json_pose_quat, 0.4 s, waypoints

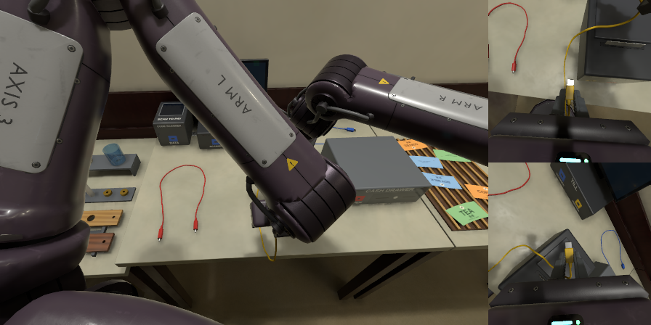R 577 102 201, 45 26 -86, 89 -9 44, 15. L 389 73 150, 35 20 -91, 49 -87 0, 15. Base. Camera 129 32 611, 63 27 -73, 39 -92 0
{"right": {"position": [0.577, 0.102, 0.201], "rotation": [0.064, 0.691, 0.671, 0.261], "gripper": 0.015}, "left": {"position": [0.389, 0.073, 0.150], "rotation": [0.053, -0.947, -0.247, -0.200], "gripper": 0.015}, "base": [0.000, 0.000, 0.000]}

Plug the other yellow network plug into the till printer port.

{"right": {"rotation": [0.064, 0.691, 0.672, 0.260], "gripper": 0.000}, "left": {"position": [0.390, 0.074, 0.053], "rotation": [0.052, -0.947, -0.247, -0.200], "gripper": 0.000}}
